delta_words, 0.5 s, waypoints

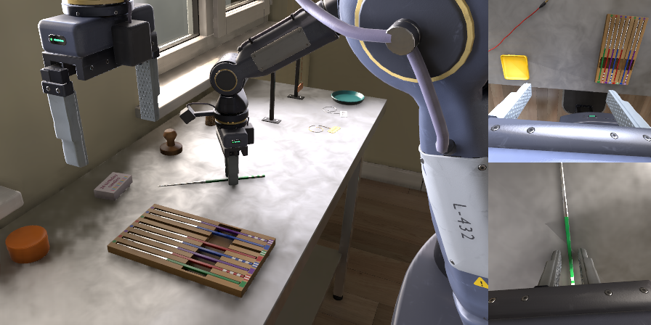R -24 500 854, 0 100 0, -20 0 98, 24. L -134 206 446, 0 100 0, 42 0 91, 110. Camera 513, 0 48 88, 100 -1 0

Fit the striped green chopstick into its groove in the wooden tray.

R left 1 tipaway 0 close 24 L right 0 tipaway 0
